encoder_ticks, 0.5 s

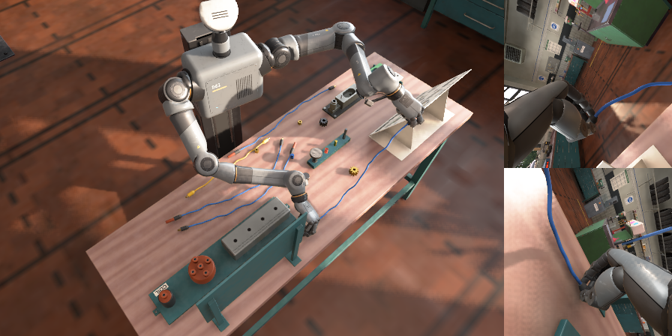R joints 51 11 -76 66 -1 -67 59, 648 45 878, 28 -38 -88, 93 33 15, 9, tips 15 31 123, 24 58 125, 6 56 124, -13 42 57. L joints 11 90 -5 112 46 -72 32, 568 520 1204, 6 47 -88, -98 -14 -14, 9, tips 13 -31 123, 24 -57 125, 6 -55 124, -14 -43 56. Torso joints 738. Base. Camera 1117 -396 2282, -50 23 -83, 46 89 -3
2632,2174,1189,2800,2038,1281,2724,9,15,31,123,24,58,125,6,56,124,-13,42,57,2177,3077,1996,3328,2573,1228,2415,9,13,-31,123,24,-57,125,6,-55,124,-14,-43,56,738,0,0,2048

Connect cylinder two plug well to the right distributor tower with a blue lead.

2640,2191,1216,2859,2056,1236,2691,0,17,48,118,23,45,121,6,47,120,-13,43,57,2157,3047,2027,3389,2590,1198,2483,0,16,-46,119,24,-48,122,6,-47,120,-13,-42,57,738,0,0,2048
